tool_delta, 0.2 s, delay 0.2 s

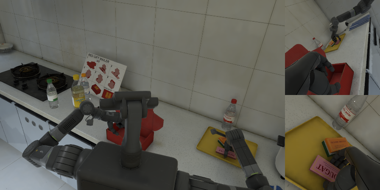R 507 883 901, 0 100 0, 50 0 87, 49, tips 15 14 124, 21 79 125, 4 79 125, -13 79 121, -27 80 109. L -81 757 895, 36 93 1, -93 36 -7, 19, tips 15 -23 124, 16 -71 125, 6 -43 75, -10 -40 66, -21 -39 59. Base. Camera 1702, 2 51 86, 100 -4 0

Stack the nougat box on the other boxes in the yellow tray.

R500500501500500500490t500504500i500494500m500494500r500492500l500491500 L500500500500500500501t500500500i500499500m500500501r500500500l501500499 B500500500
